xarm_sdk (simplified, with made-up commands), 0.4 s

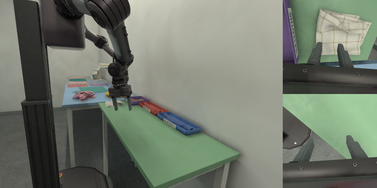R 302 -221 127, 17 0 -98, 76 -64 13, 70. L 428 289 71, -16 0 -99, -99 0 16, 33. Base. Camera 74 -933 365, 41 89 -21, 91 -42 3
right.set_servo_cartesian([302.1, -220.7, 127.3, 172.3, -6.5, 50.7])
right.set_gripper_position(542)
left.set_servo_cartesian([428.4, 288.9, 71.4, 170.5, 0.1, -89.8])
left.set_gripper_position(253)
base.move(0.0, 0.0, 0.0)

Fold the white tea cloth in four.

right.set_servo_cartesian([301.5, -220.4, 127.5, 172.4, -6.6, 50.7])
left.set_servo_cartesian([379.4, 292.4, 76.5, 176.3, 0.0, -89.8])
left.set_gripper_position(276)
